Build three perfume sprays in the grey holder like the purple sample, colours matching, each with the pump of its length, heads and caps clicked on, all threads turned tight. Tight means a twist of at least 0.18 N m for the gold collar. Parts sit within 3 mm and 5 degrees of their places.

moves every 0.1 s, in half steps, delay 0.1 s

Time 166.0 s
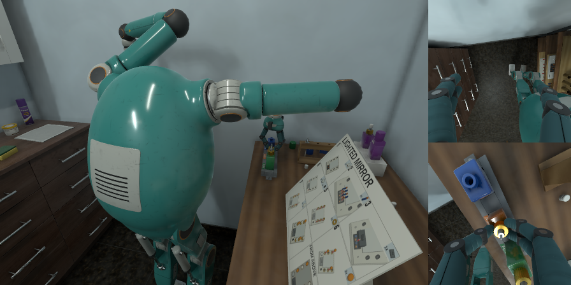C527 R566623476500600500577501436017t500483645i512516646m488518646e596548409 L411563524500600500591500459126t500575645i512426647m488426647e471498479

hold
R500500500500500500500
hold
hold
Rt500504499i500498500m500496499
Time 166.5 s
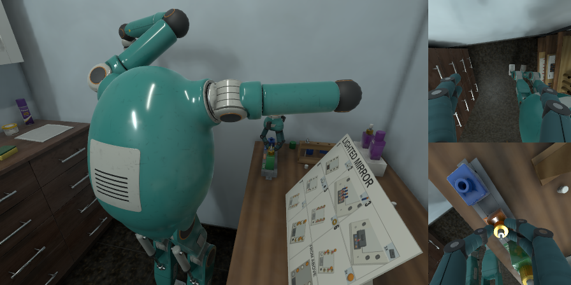C527 R566623476500600500572500430017t500483645i512516646m488518646e596548409 L411563524500600500591500459126t500575645i512426647m488426647e471498479

Rt500501500i500499500m500499500
Rt500499500i500502500m500502500
Rt500497500i500503500m500503500
hold
hold
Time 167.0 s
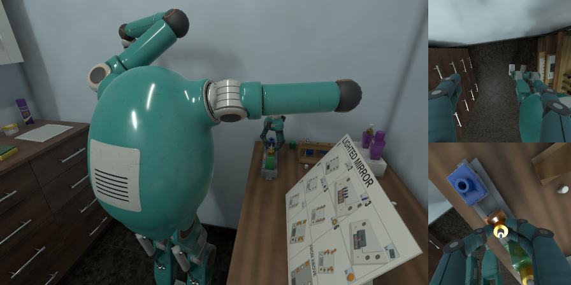C527 R566623476500600500572500430020t500481645i512517646m488520646e596548409 L411563524500600500591500459126t500575645i512426647m488426647e471498479

hold
hold
R500500500500490500500
R500500500500472500500
R500500500500450500500
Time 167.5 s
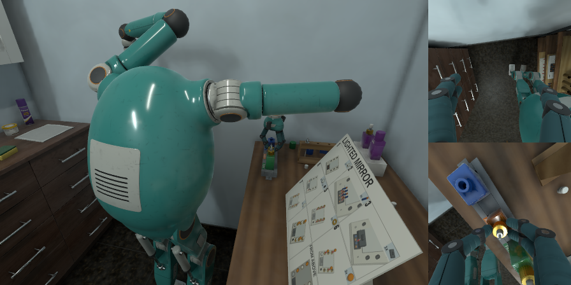C527 R566623476500600500573500432024t500479645i512519646m488521646e596548409 L411563524500600500591500459126t500575645i512426647m488426647e471498479

R500500500500430500500
R500500500499414502500e499492502
R500500500499402502500
R500500500500398500500
R500500500500396500500
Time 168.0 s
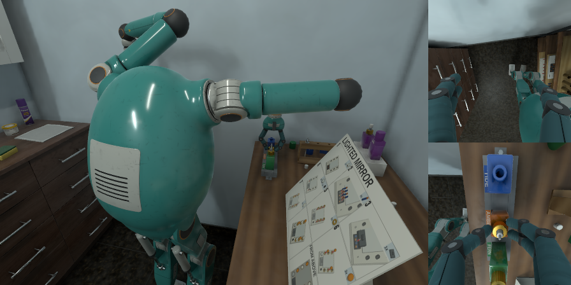C527 R566623476500600500600500493024t500479645i512519646m488521646e596547409 L411563524500600500591500459126t500575645i512426647m488426647e471498479

R500500500502394501500
R500500500501394502500
R501500498500396500500
R501500498500396500500
R500500500500394500500t500501499e499492502
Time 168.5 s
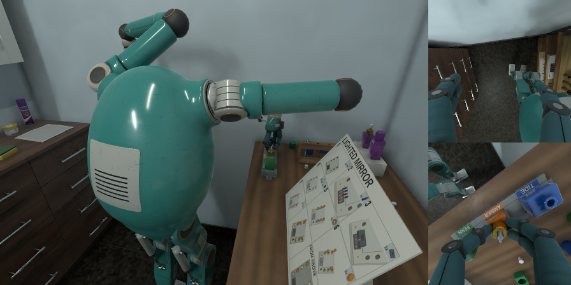C527 R566623476500600500563500578024t500479645i512519646m488521646e596547409 L411563524500600500591500459126t500575645i512426647m488426647e471498479

R502500501500394500500
R502498501500394500500
R500502500499396502500
R499500502499400502500
R500500500500406500500
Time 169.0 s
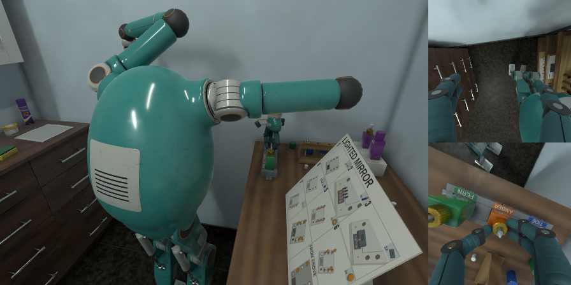C527 R566623475500600500472500596023t500479645i512519646m488521646e596546409 L411563524500600500591500459126t500575645i512426647m488426647e471498479

R500500500500420500500
R500500500500438500500
R500500500500460500500t500499501i500501500
R500500500500482500500
hold
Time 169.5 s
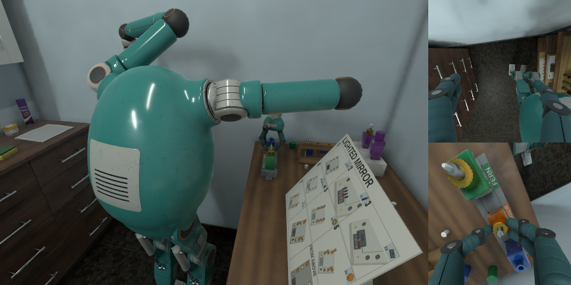C527 R566623476500600500420500559024t500479645i512519646m488521646e596547409 L411563524500600500591500459126t500575645i512426647m488426647e471498479

Ri500501500
Rt500505500i500496500m500495500
hold
Rt500505500
Rt500499500i500501500m500495500
Rm500495500
